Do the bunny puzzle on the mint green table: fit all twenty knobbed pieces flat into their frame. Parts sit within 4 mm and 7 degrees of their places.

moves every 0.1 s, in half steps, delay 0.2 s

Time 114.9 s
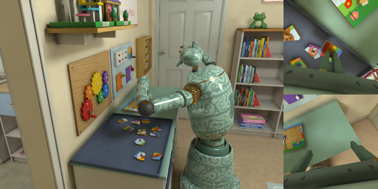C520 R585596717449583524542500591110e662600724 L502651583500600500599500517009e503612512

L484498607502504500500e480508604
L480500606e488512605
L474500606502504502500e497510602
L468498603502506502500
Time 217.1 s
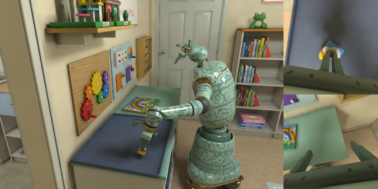C520 R582596749445583514524500597110e657599770 L498655480471595507527501596009e580606504

L498488609503496499500
L495498610503496499500
L493500609
L493500609502498501500
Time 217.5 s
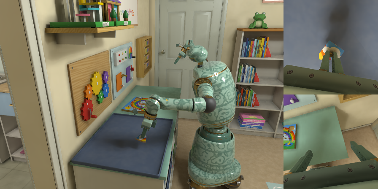C520 R582596749445583514524500597110e657599770 L498650504471595506523501597009e587603502

L495500610500496500500
L495500610500496500500
L496500608502496501500
L496500608502496501500
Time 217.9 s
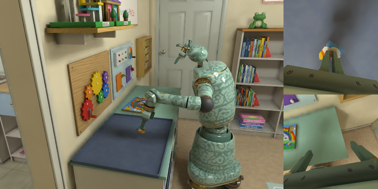C520 R582596749445583514524500597110e657599770 L498650525471595505521501598009e585604503

L496500608500496500500
L494498606500496500500
L496498606e436508529
L496498608502496501500
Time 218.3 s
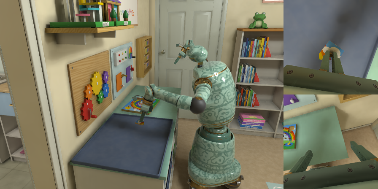C520 R582596749445583513524500597110e657599770 L497650549470595504517501598009e575607506

L496498608500494500500
L496502606
L496498606502496501500
L498498607502496501500
